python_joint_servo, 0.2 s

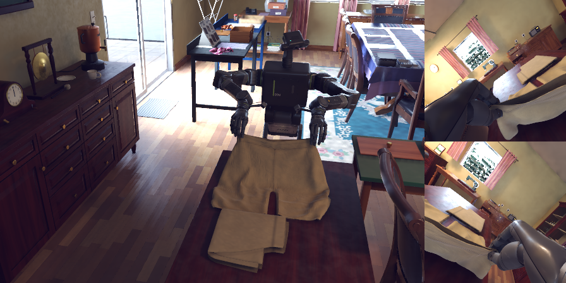R joints 113 26 -105 66 -134 41 -113, 795 -168 206, 50 0 -87, 87 0 50, 0, tips 15 38 125, 21 50 126, 3 48 125, -13 47 122, -28 49 109. L joints 100 27 -82 65 37 -49 55, 796 169 206, 50 0 -87, -87 0 -50, 0, tips 16 -40 125, 22 -53 126, 6 -51 128, -12 -47 122, -28 -49 110. Torso joints 184. Base. Camera 2535 65 1026, -88 -19 -44, -21 98 0
right.servo_j([1.964, 0.460, -1.841, 1.148, -2.330, 0.716, -1.964])
right.gripper.move(0.000)
right.move_thumb(0.015, 0.038, 0.125)
right.move_index(0.021, 0.050, 0.126)
right.move_middle(0.003, 0.048, 0.125)
right.move_ring(-0.013, 0.047, 0.122)
right.move_little(-0.028, 0.049, 0.109)
left.servo_j([1.749, 0.469, -1.430, 1.143, 0.654, -0.853, 0.959])
left.gripper.move(0.000)
left.move_thumb(0.016, -0.040, 0.125)
left.move_index(0.022, -0.053, 0.126)
left.move_middle(0.006, -0.051, 0.128)
left.move_ring(-0.012, -0.047, 0.122)
left.move_little(-0.028, -0.049, 0.110)
torso.move(0.184)
base.move(0.000, 0.000, 0.000)

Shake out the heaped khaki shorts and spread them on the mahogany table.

right.servo_j([1.956, 0.431, -1.839, 1.082, -2.302, 0.689, -2.001])
right.move_thumb(0.020, 0.073, 0.107)
right.move_index(0.019, 0.029, 0.115)
right.move_middle(0.005, 0.038, 0.119)
left.servo_j([1.750, 0.439, -1.426, 1.077, 0.667, -0.826, 0.930])
left.move_thumb(0.020, -0.077, 0.107)
left.move_index(0.019, -0.032, 0.117)
left.move_middle(0.005, -0.037, 0.120)
base.move(-0.008, 0.000, 0.000)
